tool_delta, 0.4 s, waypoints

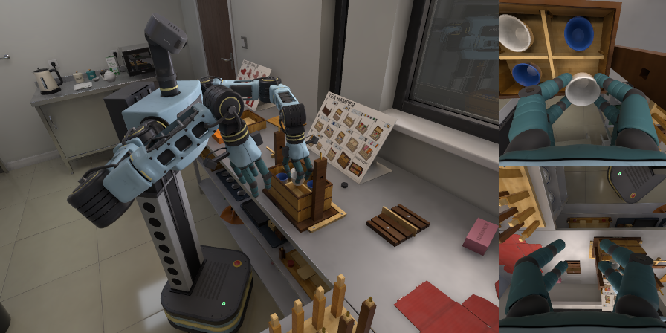R -23 410 562, 21 97 10, -46 1 89, 47, tips 19 -32 131, 19 32 131, -19 32 131, -19 -32 131. L 119 574 803, 5 99 -10, 45 -11 -88, 28, tips 19 22 130, 19 -22 130, -19 -22 131, -19 23 130. Base. Camera 753, -5 54 84, 100 9 0

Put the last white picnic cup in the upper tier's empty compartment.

R500501500500500500501i500500500m500500500r500500500 L498500509499500500485t500493498i500513496m500513496r500487496 B500500500
